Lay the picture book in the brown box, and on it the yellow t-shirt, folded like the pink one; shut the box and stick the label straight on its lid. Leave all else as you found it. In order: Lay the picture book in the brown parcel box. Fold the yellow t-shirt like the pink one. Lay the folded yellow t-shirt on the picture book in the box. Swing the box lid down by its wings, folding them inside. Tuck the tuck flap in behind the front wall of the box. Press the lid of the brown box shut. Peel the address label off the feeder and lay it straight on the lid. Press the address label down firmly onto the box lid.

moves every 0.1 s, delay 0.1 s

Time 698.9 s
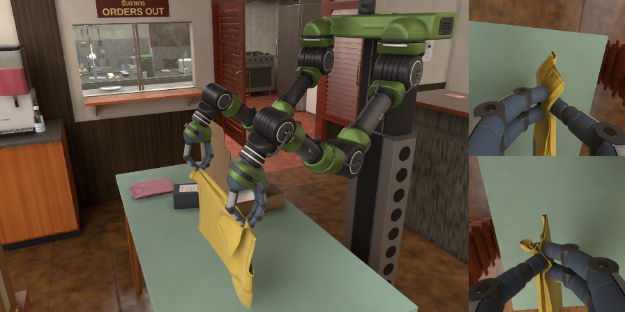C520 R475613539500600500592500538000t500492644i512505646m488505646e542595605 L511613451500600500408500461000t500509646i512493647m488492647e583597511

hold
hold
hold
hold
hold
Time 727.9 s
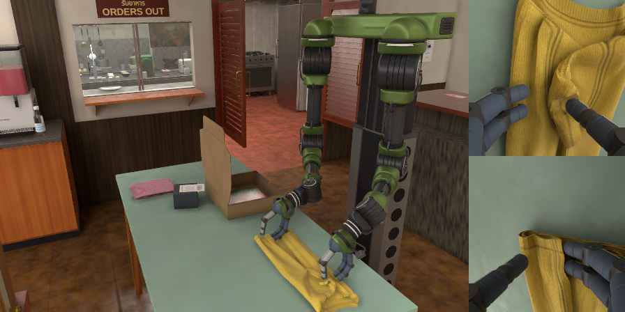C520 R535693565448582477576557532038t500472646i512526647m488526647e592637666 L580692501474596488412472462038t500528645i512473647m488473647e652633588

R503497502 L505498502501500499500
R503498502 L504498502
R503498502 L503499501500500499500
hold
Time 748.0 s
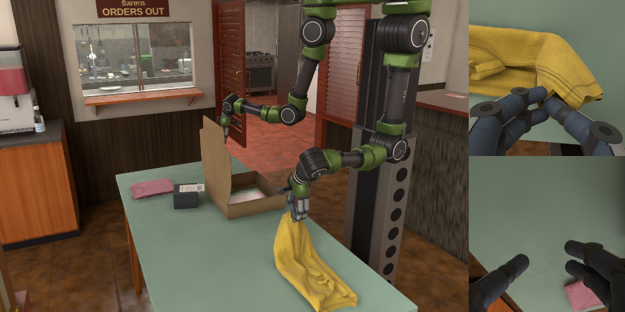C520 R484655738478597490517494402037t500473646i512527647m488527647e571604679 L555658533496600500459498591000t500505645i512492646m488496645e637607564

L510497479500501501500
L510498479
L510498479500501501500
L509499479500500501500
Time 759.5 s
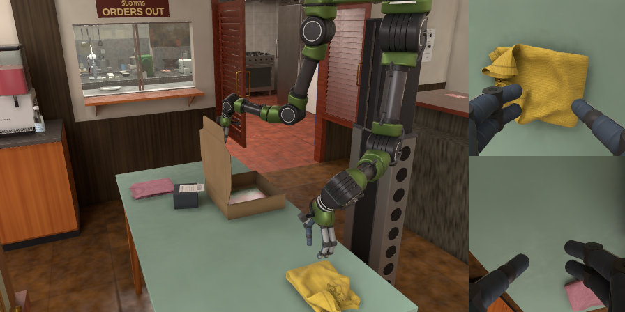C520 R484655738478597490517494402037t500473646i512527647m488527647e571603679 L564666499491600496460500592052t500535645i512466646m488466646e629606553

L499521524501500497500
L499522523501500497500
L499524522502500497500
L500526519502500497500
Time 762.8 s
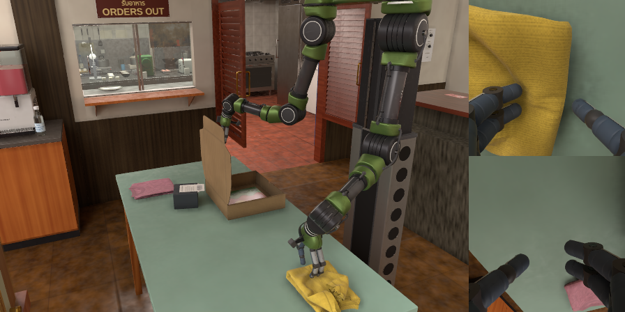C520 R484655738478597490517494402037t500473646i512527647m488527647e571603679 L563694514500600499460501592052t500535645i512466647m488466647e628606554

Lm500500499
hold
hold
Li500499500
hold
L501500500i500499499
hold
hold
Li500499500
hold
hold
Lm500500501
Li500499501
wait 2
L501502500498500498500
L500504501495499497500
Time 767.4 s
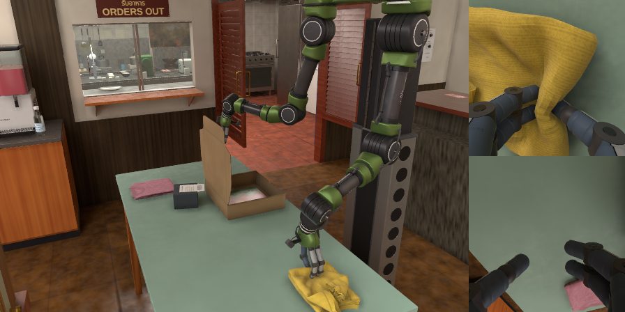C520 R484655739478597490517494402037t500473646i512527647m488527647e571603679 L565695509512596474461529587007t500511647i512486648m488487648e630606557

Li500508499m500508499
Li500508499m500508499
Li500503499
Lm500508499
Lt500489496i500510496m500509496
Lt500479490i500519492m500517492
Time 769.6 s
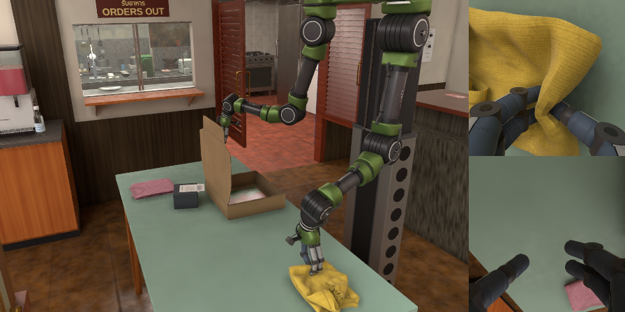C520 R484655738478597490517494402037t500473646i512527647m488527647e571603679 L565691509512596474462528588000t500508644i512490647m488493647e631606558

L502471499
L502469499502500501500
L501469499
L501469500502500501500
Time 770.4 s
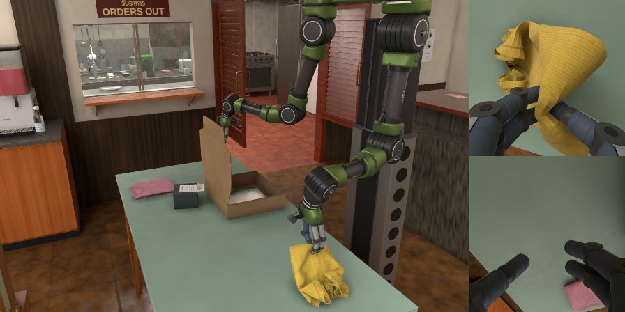C520 R484655738478597490517494402037t500473646i512527647m488527647e571603679 L565670510509597479461523589000t500508644i512490647m488493647e634607561

L498470507503500502500
L498471509503500502500
L497471510503500502500i500524488
L497472512504500503500
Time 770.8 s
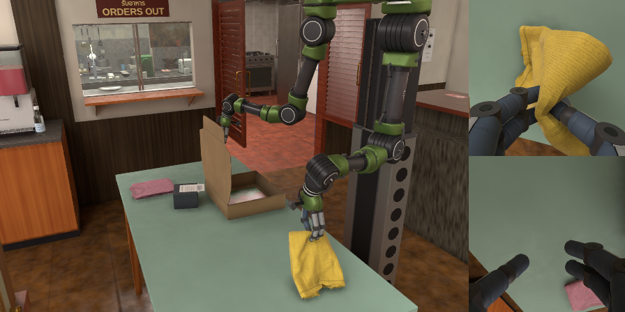C520 R484655738478597490517494402037t500473646i512527647m488527647e571603679 L564660513506598482460519590000t500508644i512490647m488493647e635607561

L496472513504500503500
L496474515504500503500
L495476517504500502500
L494479520504500502500
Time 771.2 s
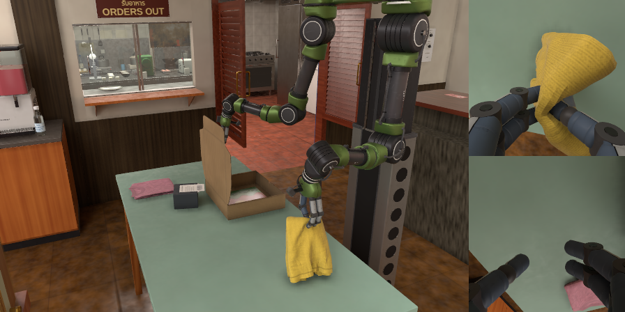C520 R484655738478597490517494402037t500473646i512527647m488527647e571603679 L562651518503599486460513591000t500508644i512490647m488493647e635607562

L493482523504501502500
L493484525503501502500
L492486525503501502500
L492487526503500502500
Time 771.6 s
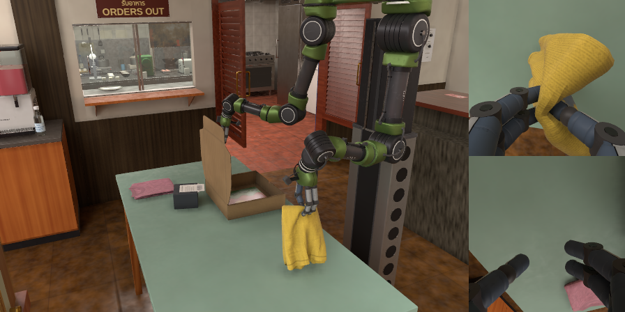C520 R484655738478597490517494402037t500473646i512527647m488527647e571603679 L559645526500599490460510591000t500508644i512490647m488493647e636607563

L491489526503500502500
L491489526
L491490527503500501500
L491491527503500501500
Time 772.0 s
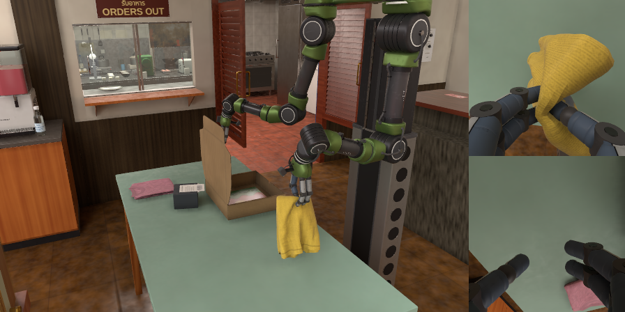C520 R484655738478597490517494402037t500473646i512527647m488527647e571603679 L556642535499600492460507592000t500508644i512490647m488493647e637607563

L491491527503500502500
L491492527
L492492528502501502500
L491493528
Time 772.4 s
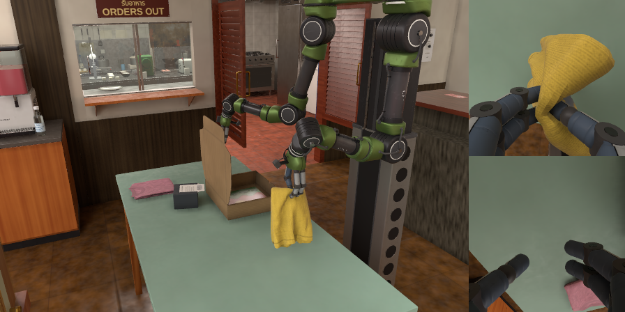C520 R484655738478597490517494402037t500473646i512527647m488527647e571603679 L551639546497600495461504592000t500508644i512491647m488493647e637607564

L491493527503500501500
L491494526503500501500
L492494523
L494495519
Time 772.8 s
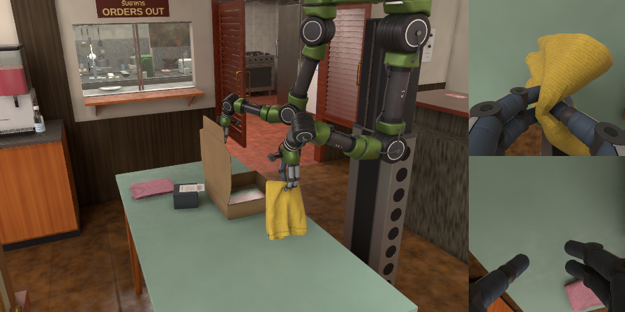C520 R484655738478597490517494402037t500473646i512527647m488527647e571603679 L548637554497600497461501592000t500508644i512491647m488493647e636607564

L496496515501500501500
L498498509
L500499504501500501500
hold
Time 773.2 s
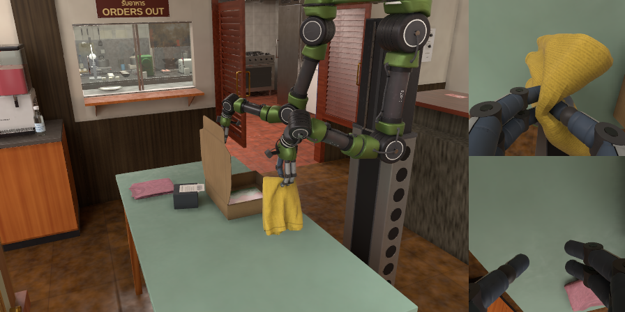C520 R484655739478597490517494402037t500473646i512527647m488527647e571603679 L547636558496600498461500592000t500508644i512491647m488493647e636607564

hold
hold
hold
hold
hold
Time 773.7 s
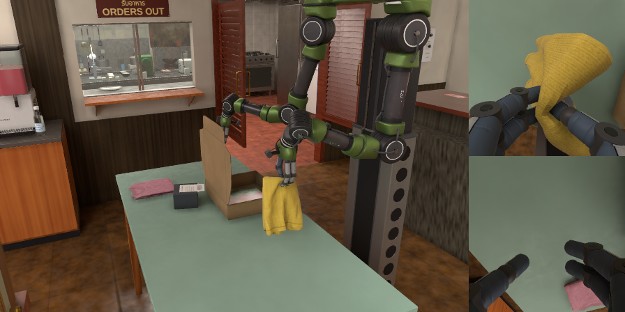C520 R484655738478597490517494402037t500473646i512527647m488527647e571603679 L547636558496600498461500592000t500508644i512491647m488493647e636607564

hold
hold
hold
L501499500
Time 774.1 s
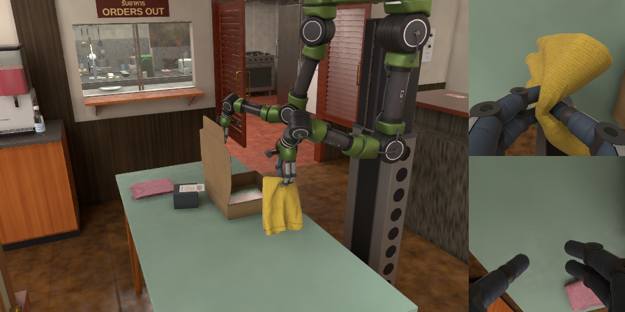C520 R484655738478597490517494402037t500473646i512527647m488527647e571603679 L547636558496600498461500592000t500508644i512491647m488493647e636607564

L500496504
L498493510
L496489516
L494487522
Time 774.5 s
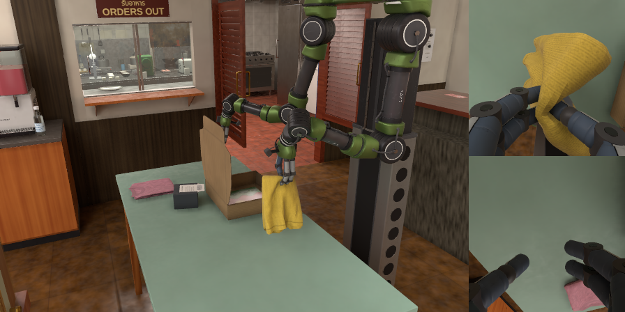C520 R484655738478597490517494402037t500473646i512527647m488527647e571603679 L545634562496600498461500592000t500508644i512491647m488493647e635607564

L492486527
L490486531
L489486533
L489487534501500501500
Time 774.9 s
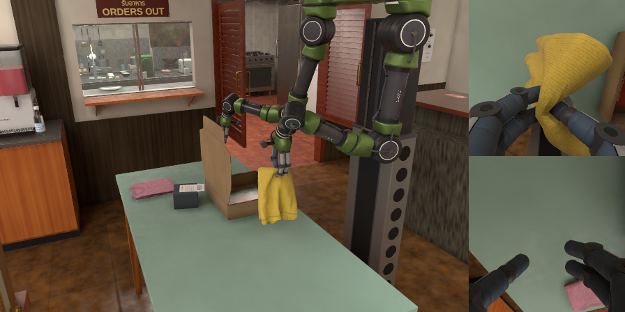C520 R484655739478597490517494402037t500473646i512527647m488527647e571603679 L542630571496600498461500592000t500508644i512491647m488493647e631606564

L489490535
L489492535
L489494536
L488495536
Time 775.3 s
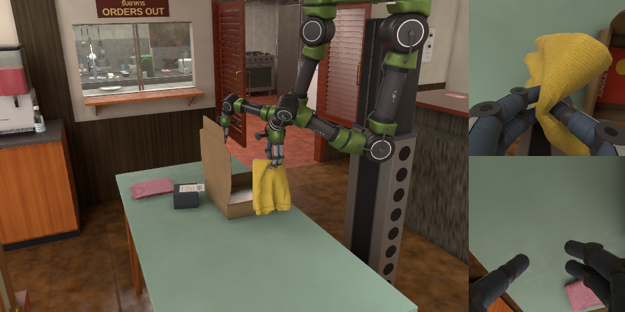C520 R484655738478597490517494402037t500473646i512527647m488527647e571603679 L538627584495600498461500592000t500508644i512491647m488493647e626606565

L488496536
L488498536501500500500
L488498536
L488499536501500499500
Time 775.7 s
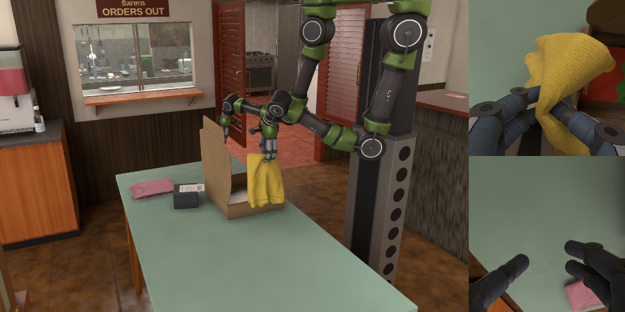C520 R484655739478597490517494402037t500473646i512527647m488527647e571603679 L532626598495600498461500592000t500508644i512491647m488493647e621605567

L488499536
L488499536
L488499536
L488499536501500500500
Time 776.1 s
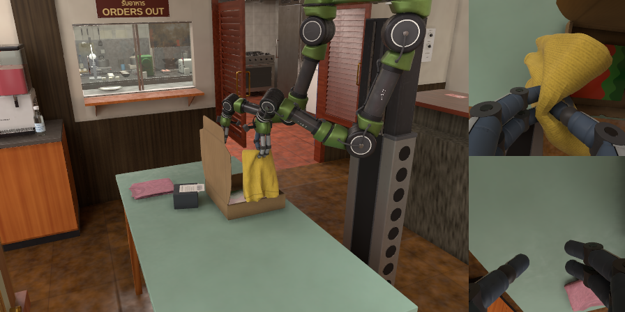C520 R484655739478597490517494402037t500473646i512527647m488527647e571603679 L528626609497600498461500592000t500508644i512491647m488493647e614603571

L488499536
L488499536501500499500
L488498536
L488498536
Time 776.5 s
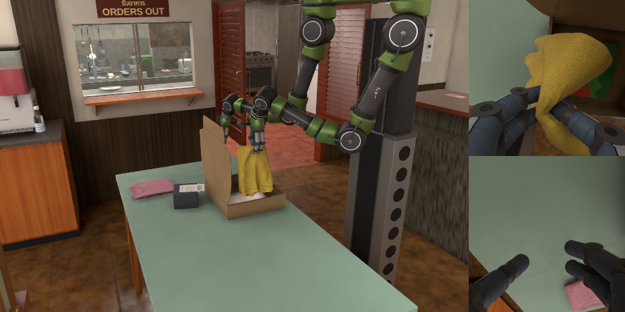C520 R484655739478597490517494402037t500473646i512527647m488527647e571603679 L523626623498600499461500592000t500508644i512491647m488493647e607600577

L488499535501501500500
L488499535
L488499536
L488498536501500500500
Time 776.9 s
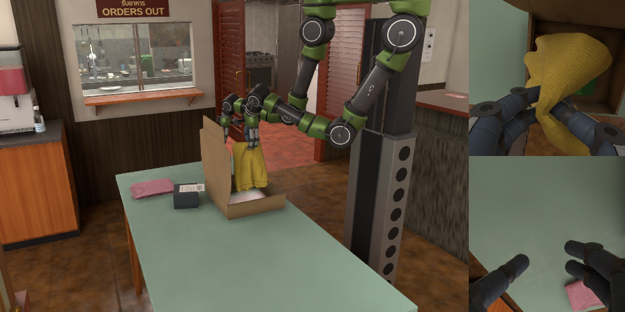C520 R484655739478597490517494402037t500473646i512527647m488527647e571603679 L518626636498600499461500592000t500508644i512491647m488493647e601597582

L488498536501500499500
L488498535
L487499535
L487499535501500500500
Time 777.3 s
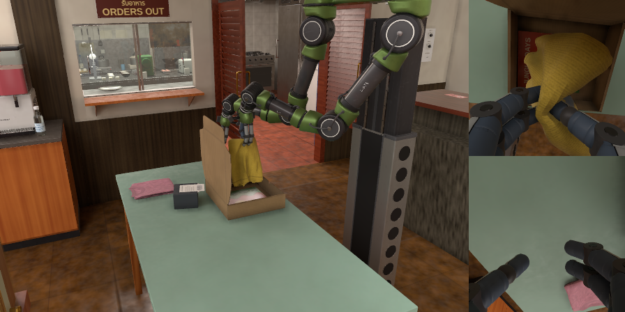C520 R484655739478597490517494402037t500473646i512527647m488527647e571603679 L513626646500600500461500592000t500508644i512491647m488493647e594592589

L487500536
L487500536
L488501536
L487502535
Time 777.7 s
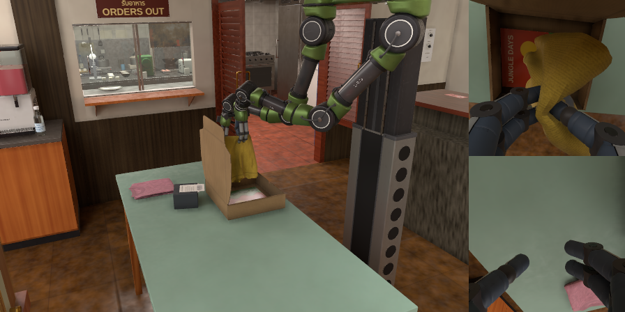C520 R484655739478597490517494402037t500473646i512527647m488527647e571603679 L508626659500600500461500592000t500508644i512491647m488493647e588585597

L488504535
L487506534
L488510533
L489514530
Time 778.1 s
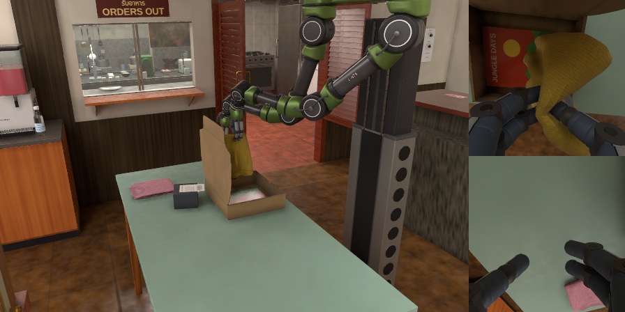C520 R484655739478597490517494402037t500473646i512527647m488527647e571603679 L503629671500600500461500592000t500508644i512491647m488493647e581575605

L492522522
L495528514
L498532507
L500530504
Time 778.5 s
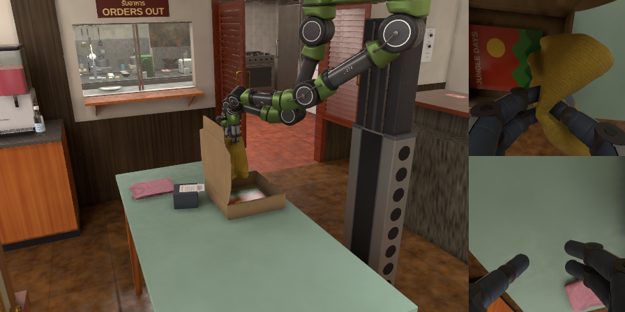C520 R484655739478597490517494402037t500473646i512527647m488527647e571603679 L500640678500600500461500592000t500508644i512491647m488493647e576566611

L501526501
L502519499e481459514
L503511498e486467511
hold
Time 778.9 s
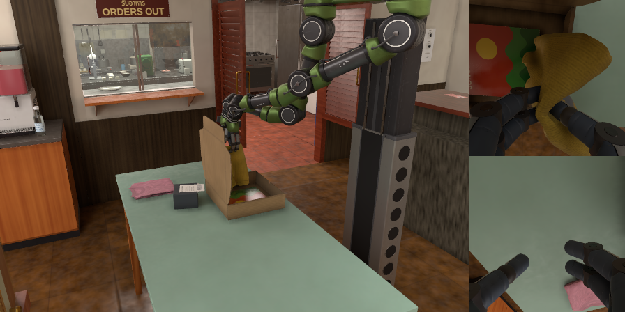C520 R484655739478597490517494402037t500473646i512527647m488527647e571603679 L500646678500600500461499592000t500508644i512491647m488493647e571554615

hold
hold
hold
hold
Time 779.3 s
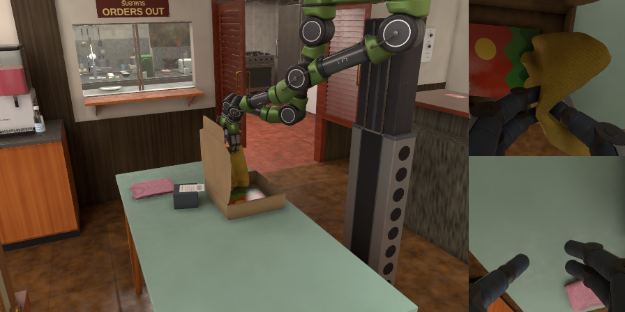C520 R484655738478597490517494402037t500473646i512527647m488527647e571603679 L500647678499600500461499592000t500508644i512491647m488493647e570552615

hold
L503498498
hold
hold
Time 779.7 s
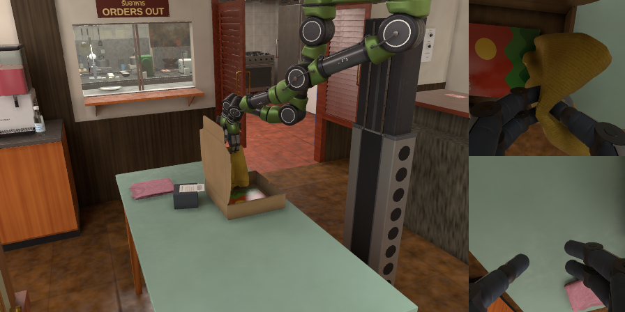C520 R484655739478597490517494402037t500473646i512527647m488527647e571603679 L500647678500600500461500592000t500508644i512491647m488493647e570552615

hold
hold
hold
hold
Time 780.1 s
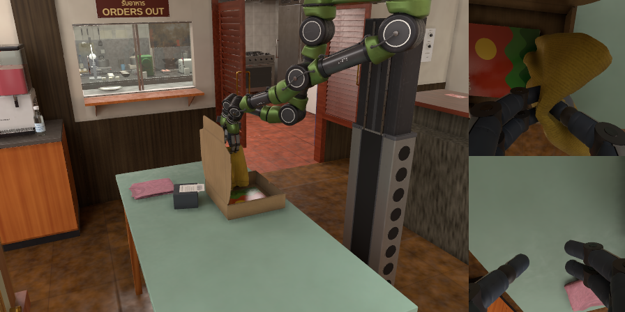C520 R484655739478597490517494402037t500473646i512527647m488527647e571603679 L500647678500600500461499592000t500508644i512491647m488493647e570552615

hold
hold
hold
hold
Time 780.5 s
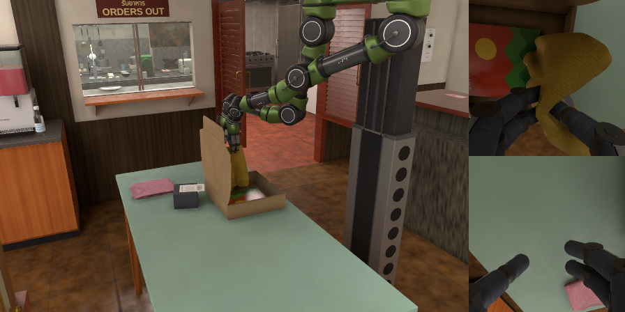C520 R484655739478597490517494402037t500473646i512527647m488527647e571603679 L500647678500600500461500592000t500508644i512491647m488493647e570552615

hold
hold
L502498500502500501500e503512497
L501499501503500501500e509521493
L501499502506500502500e512531489
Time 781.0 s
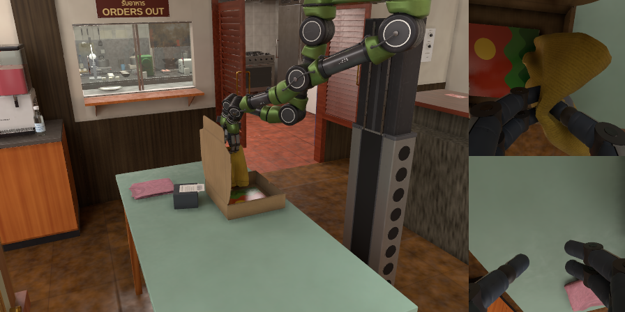C520 R484655739478597490517494402037t500473646i512527647m488527647e571603679 L500647679499600502461498592000t500508644i512491647m488493647e571555614

L501500502507500503500
L502500502509500504500
L502501501510500505500
L502502500511500505500
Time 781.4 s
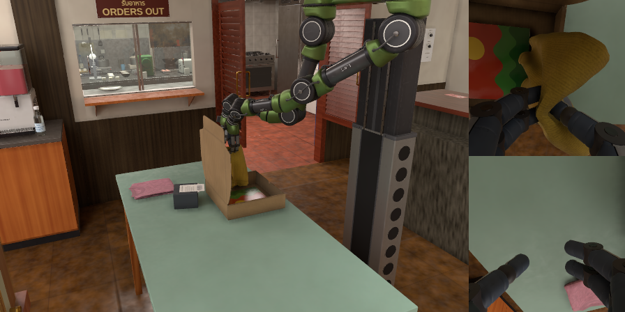C520 R484655738478597490517494402037t500473646i512527647m488527647e571603679 L499647680495599511462488592000t500508644i512491647m488493646e576567609

L502502500511500505500
L502503499511500505500
L503505497511500505500
L505507492510500504500
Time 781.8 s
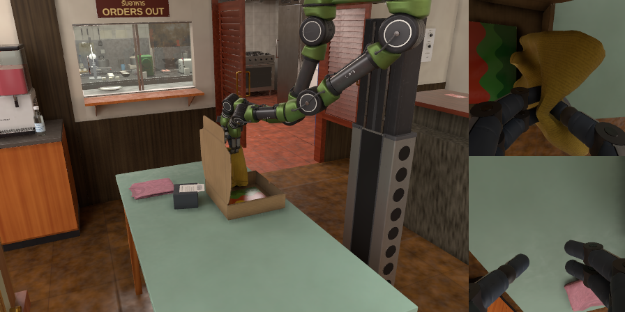C520 R484655739478597490517494402037t500473646i512527647m488527647e571603679 L499649680489597523463474589000t500508644i512491647m488493646e581576604

L508509487509500504500
L509510483508500503500
L510510481507500503500
L510510480507500503500
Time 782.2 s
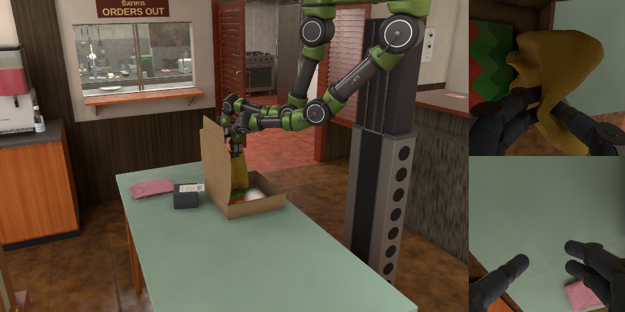C520 R484655738478597490517494402037t500473646i512527647m488527647e571603679 L502653675485593534464463586000t500508644i512491647m488493646e587584597

L510510481506500503500
L510510481505500502500
L510510481504500502500
L510510480503500502500
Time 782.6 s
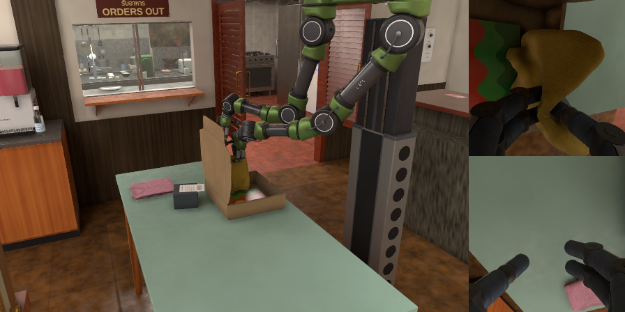C520 R484655738478597490517494402037t500473646i512527647m488527647e571603679 L504656669483591538465458584000t500508644i512491647m488493646e593591591

L510509480503500502500
L510508480503500501500
L510509481503500501500
L510509481503500501500
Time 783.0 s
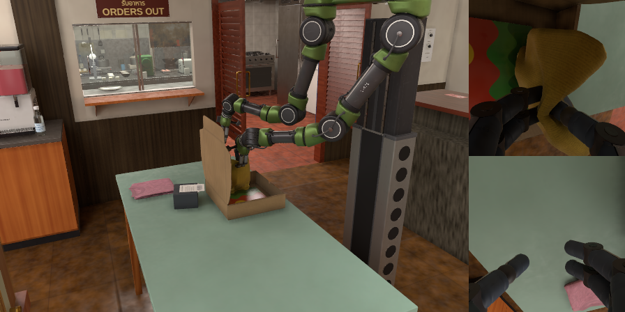C520 R484655738478597490517494402037t500473646i512527647m488527647e571603679 L508660662481589542466454582000t500508644i512491647m488493646e598595586

L509510481503500501500
L509510481503500501500
L510511481503500501500
L509511482
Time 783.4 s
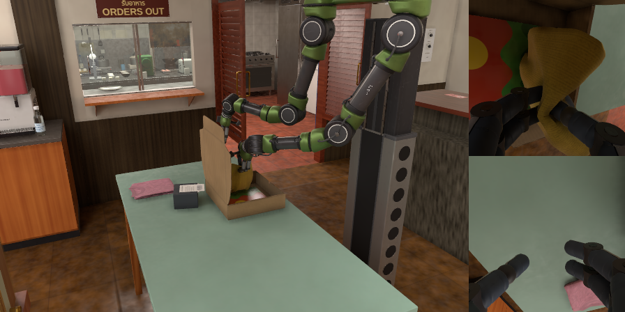C520 R484655739478597490517494402037t500473646i512527647m488527647e571603679 L510664656480587545466451581000t500508644i512491647m488493646e602598582

L509512482
L509512484
L509514483
L508514484499500500500
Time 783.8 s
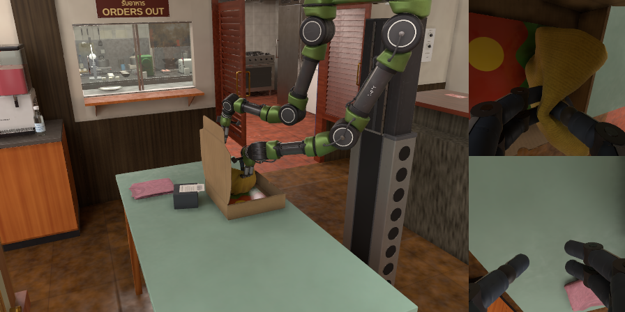C520 R484655738478597490517494402037t500473646i512527647m488527647e571603679 L513668651480587545466451580000t500508644i512491647m488493646e605600579

L508514485
L508515485
L508516485499500499500
L507516486
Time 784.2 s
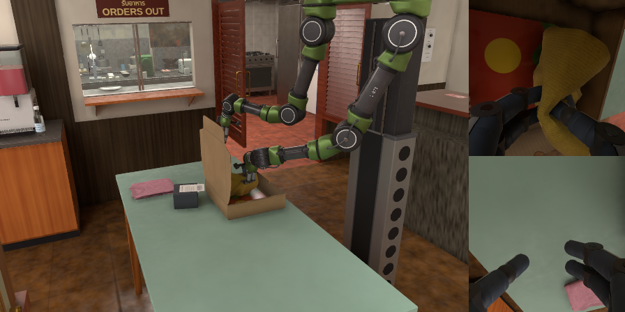C520 R484655739478597490517494402037t500473646i512527647m488527647e571603679 L515673646481588544466452581000t500508644i512491647m488493646e607600577

L507516487498500499500
L506517488
L506517488497500499500
L506518489496500499500
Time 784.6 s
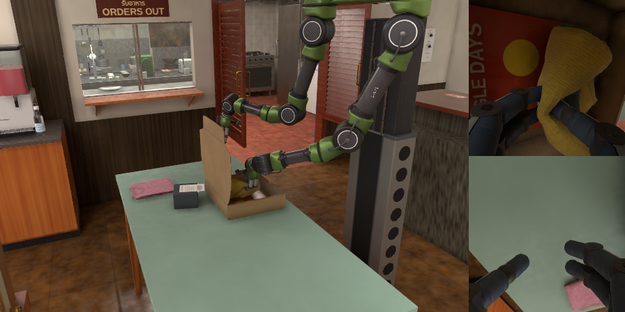C520 R484655738478597490517494402037t500473646i512527647m488527647e571603679 L517679641482589542466454582000t500508644i512491647m488493646e607601576

L506518490496500499500
L505518491496500499500
L504516492497500498500
L503513494497500499500
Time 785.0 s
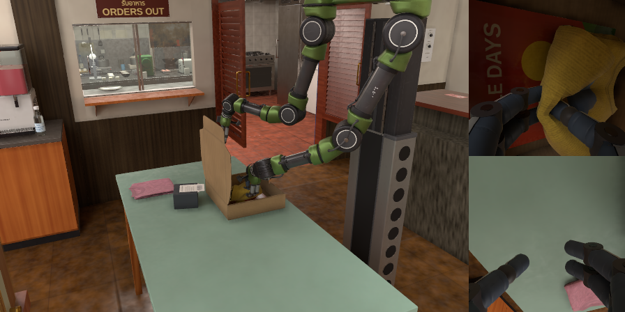C520 R484655739478597490517494402037t500473646i512527647m488527647e571603679 L518686638483591538465459584000t500508644i512491647m488493646e605600576

L503511496497500499500
hold
L502502499
hold
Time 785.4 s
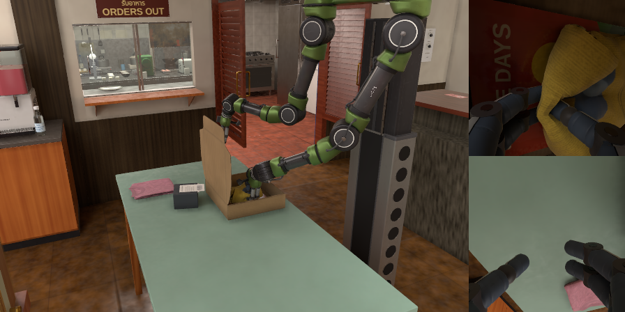C520 R484655739478597490517494402037t500473646i512527647m488527647e571603679 L519689637484592535465461585000t500508644i512491647m488493646e604599577

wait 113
Re499503501 Le501504499
Re498508501 Le505510498
R501498500e498513502 Le508517497
Re498517502 L501498500e510522496
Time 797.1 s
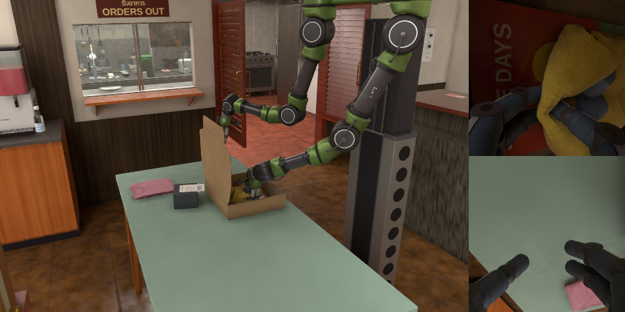C520 R484655738478597490517494402037t500473646i512527647m488527647e571605679 L519689637484592535465461585000t500508644i512491647m488493646e605602576

R501497500e497520502 Le511525496
R502498499e497522502 Le511528496
Re496523503 Le511528496
Re496523503 Le509528496
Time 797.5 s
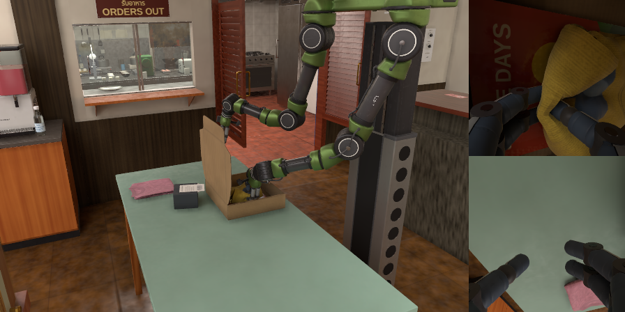C520 R484655739478597490517494402037t500473646i512527647m488527647e570613679 L519689637484592535465461585000t500508644i512491647m488493646e610611575

Re495521503 L501499499e508526497
Re495519503 Le506522498
R501500500e496515503 Le504518498
Re497511503
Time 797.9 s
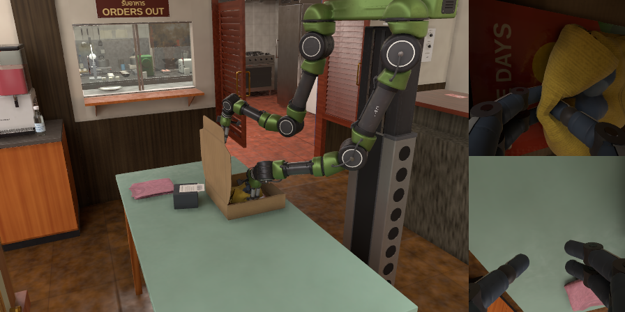C520 R484655738478597490517494402037t500473646i512527647m488527647e569620680 L519689637484592535465461585000t500508644i512491647m488493646e612620574

hold
hold
hold
hold
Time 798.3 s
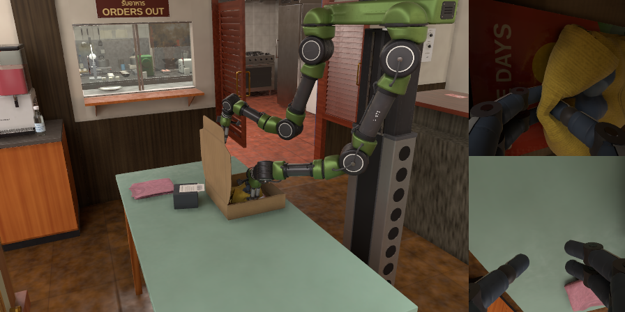C520 R484655739478597490517494402037t500473646i512527647m488527647e569621680 L519688637484592535465461585000t500508644i512491647m488493646e613621574

L501499500502500501500
L501498500504500502500
L501498500507500503500
L501497500509500504500
L501496500511500504500
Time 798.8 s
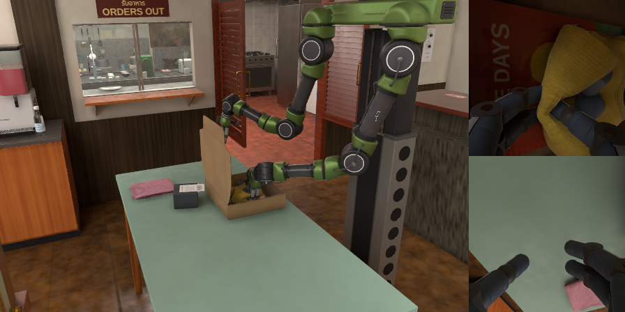C520 R484655739478597490517494402037t500473646i512527647m488527647e569621680 L519688638482590540466456583000t500508644i512491647m488493646e614622573

L501494500512500505500
L501493500513500505500
L501493500513500506500
L501493500513500506500
